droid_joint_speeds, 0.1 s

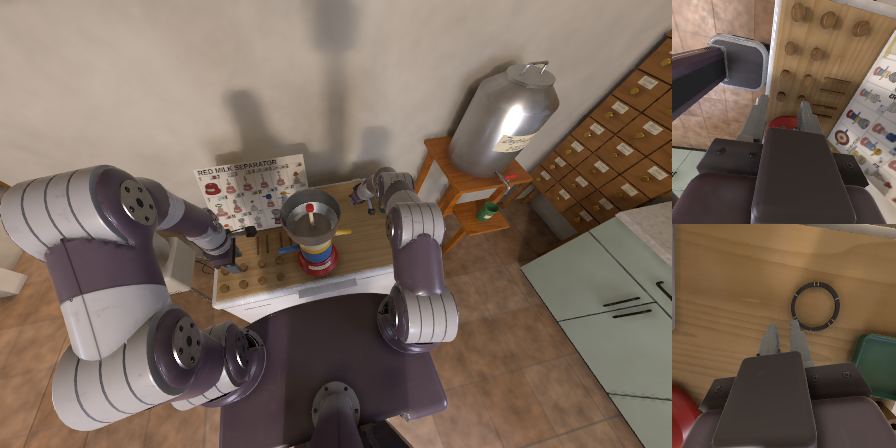R joints 11 67 34 41 42 21 -68, 634 -242 54, 41 17 -90, 35 -94 -1, 19. L joints 8 0 46 109 0 24 83, 343 228 236, 0 0 -100, 100 1 0, 44. Torso joints 875. Base. Camera 11 -15 887, 52 -12 -84, -22 -98 0

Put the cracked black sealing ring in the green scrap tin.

[-0.03, 0.63, -0.82, -0.28, -0.62, 0.38, 0.67, 0.80, 0.00, 0.00, 0.00, 0.00, 0.00, 0.00, 0.00, 0.53, 0.000, 0.000, 0.000, 0.00]
